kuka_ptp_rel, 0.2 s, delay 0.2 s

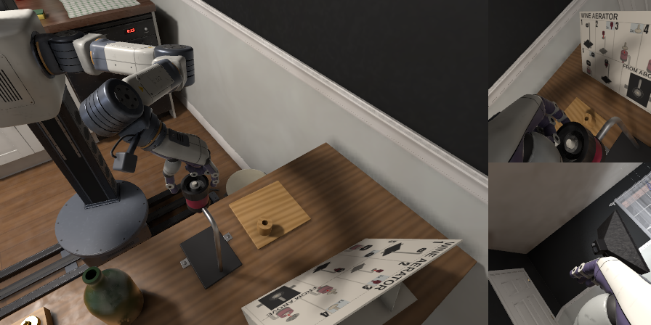R joints 83 16 -50 125 11 -70 129, 469 90 611, 35 94 5, 84 -33 43, 96, tips 15 -12 123, 21 106 124, 4 106 125, -13 107 122, -28 104 102. L joints 97 55 -79 81 53 -115 99, 592 474 312, 5 -1 -100, -8 -100 1, 44, tips 15 -6 124, 15 -87 126, 6 -44 74, -10 -40 66, -22 -39 59. Torso joints 643. Camera 962 463 780, -64 21 -74, 29 96 2

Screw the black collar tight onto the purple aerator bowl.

R: PTP_REL {A1 -0.05, A2 -0.10, A3 -0.13, A4 0.12, A5 -0.20, A6 -0.13, A7 0.05}
L: PTP_REL {A1 2.94, A2 -1.23, A3 -5.34, A4 -2.04, A5 3.71, A6 0.60, A7 2.35}
L: GRIP(40.7)
L: SET_thumb({thumb_x 0.1, thumb_y -2.7, thumb_z 0.0})
L: SET_index({index_x -0.1, index_y 2.3, index_z 0.0})
SET_torso({t1 1.1})
